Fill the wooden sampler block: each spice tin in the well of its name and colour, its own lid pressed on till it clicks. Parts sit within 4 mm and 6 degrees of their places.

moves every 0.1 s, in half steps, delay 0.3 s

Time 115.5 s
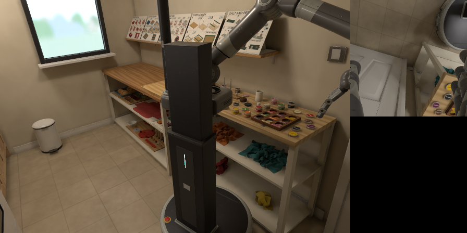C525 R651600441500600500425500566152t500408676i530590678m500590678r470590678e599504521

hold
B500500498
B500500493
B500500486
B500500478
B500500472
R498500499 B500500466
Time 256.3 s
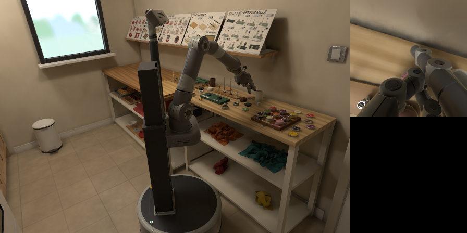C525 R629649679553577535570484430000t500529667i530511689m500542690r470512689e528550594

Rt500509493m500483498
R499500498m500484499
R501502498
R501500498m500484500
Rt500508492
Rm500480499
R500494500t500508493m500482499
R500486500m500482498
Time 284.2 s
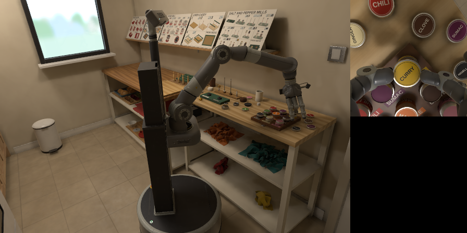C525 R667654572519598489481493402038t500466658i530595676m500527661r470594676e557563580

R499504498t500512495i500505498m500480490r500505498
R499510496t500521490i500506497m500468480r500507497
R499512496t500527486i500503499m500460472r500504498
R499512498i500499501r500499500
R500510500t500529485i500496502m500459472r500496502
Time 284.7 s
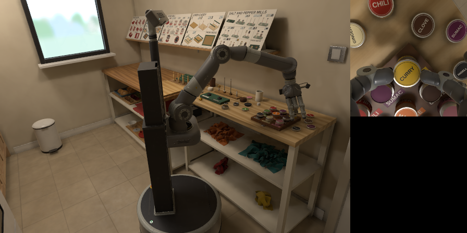C525 R667655571519598489481493402038t500466658i530598675m500527661r470597675e557563580

R500512500t500529484
R500518500i500497501r500497501
R502524499
R502534499
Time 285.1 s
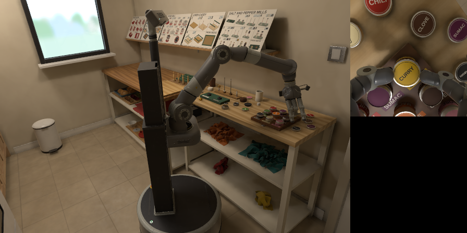C525 R667657571519598489481493402037t500466660i530597675m500527660r470597675e558564580

R501542498
R503542497
R501540498
R501530498
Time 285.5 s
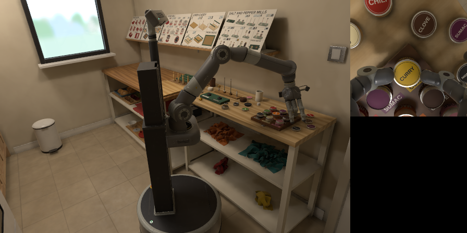C525 R667658571521597490481494402038t500467658i530595676m500528660r470595676e558564580

R499520498
R499512498
R499506498
R499504498
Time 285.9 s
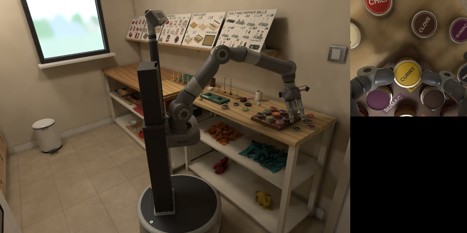C525 R667658571520597490481494402038t500467658i530595676m500528660r470595676e558564580

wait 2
Rt500515493m500476488
R500504500t500500499m500499500
Rt500498500m500501500
Rt500497500m500503500
Rt500496500m500505500
Rt500494502i500508496m500510502r500509496
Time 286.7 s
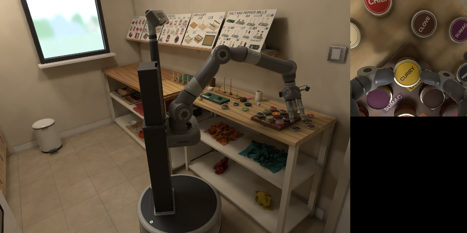C525 R667658571520597489480493402038t500466658i530595676m500528661r470595676e558564581

Rt500495504i500516491m500508503r500516492
Rt500498502i500517490r500517491
Ri500516490m500501501r500516489
Rt500501500i500512492r500514489
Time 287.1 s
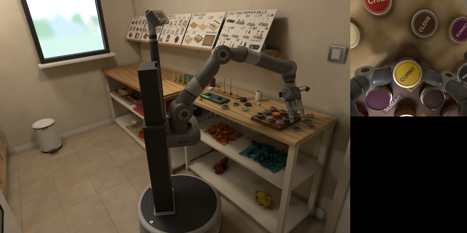C525 R667658571519598489481493402049t500462659i530599674m500535662r470599674e558564581

R500494500i500510493r500511491
R499488498t500500501i500507494
R505484494500498500500r500504497
R517484488500492500500
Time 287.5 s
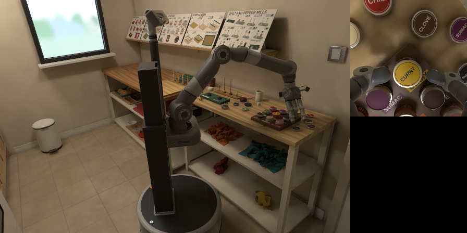C525 R667658571519598489481493402053t500461661i530617663m500537664r470617663e558564581

R528488483499486498500
R536494481499480498500i500501499
R541498477501476498500
R548500473501472496500
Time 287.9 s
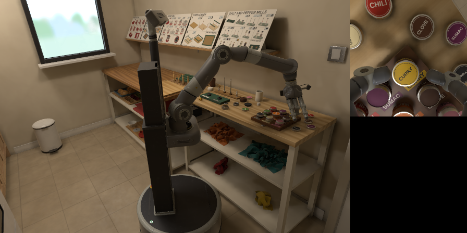C525 R668655570520597490483493402053t500461662i530624658m500537664r470625657e559564580

R546506473501472496500
R541512477501474496500
R532518482501480496500
R522522489501486496500
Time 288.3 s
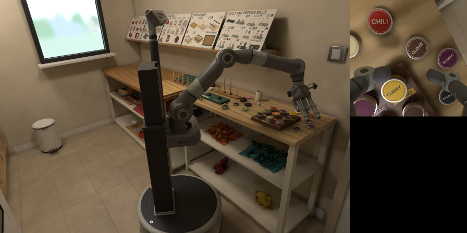C525 R679655564524597494504493400053t500461662i530624657m500537664r470625657e566570573

R511518495501492498500
hold
hold
R498498501499500498500
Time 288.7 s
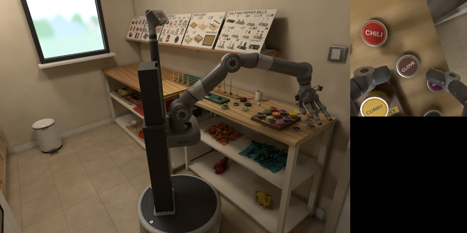C525 R685658561526597498517493402053t500461662i530625657m500537664r470625657e570574569

hold
hold
R501510498
R502522499
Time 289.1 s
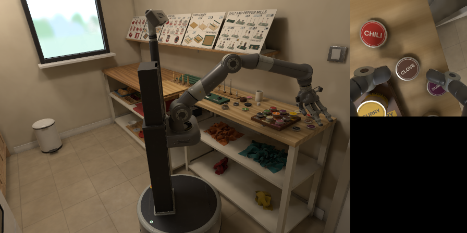C525 R685659561527596498519493402053t500461662i530625657m500537664r470625657e570574569

R502528499
R500526500
R500520500
R500516500
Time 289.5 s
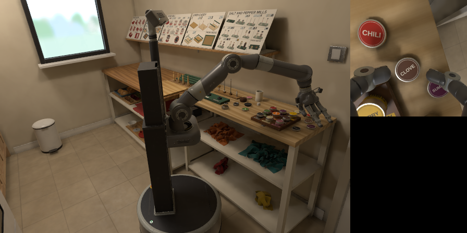C525 R686662561527596498519493402053t500461662i530625657m500537664r470625657e571575569

hold
hold
hold
Rt500508496m500491496
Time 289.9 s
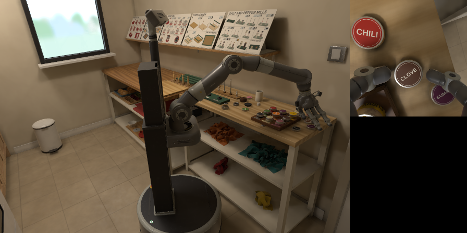C525 R686666561527596498519493402053t500461662i530625657m500537664r470625657e571575569

Rt500503499i500499501m500494498r500499501
Rt500511496i500495504m500482494r500495504
R500500500t500519490i500493506m500470483r500493506
Rt500522487i500492506m500468479r500493506
Ri500492506m500470480r500492506
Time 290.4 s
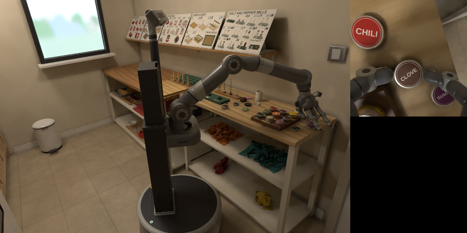C525 R686667561527596498518493402043t500465660i530624657m500532661r470625657e572575569

R500496500t500526489i500492506m500466480r500492506
R500488500t500522491i500492505m500470484r500492506
R498478501t500519493i500492505m500475488r500492505
R496468499500502500500t500515494i500492505m500480491r500492505
